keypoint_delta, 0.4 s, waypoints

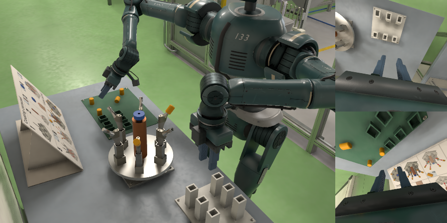R -261 755 1215, -57 82 3, -5 0 -100, 34. L 108 602 647, 1 100 -1, 51 -1 -86, 31. Base. Camera 895, 1 57 82, 100 -1 0

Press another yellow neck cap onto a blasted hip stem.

R439601574513474569465474583 L500501500 B500500500
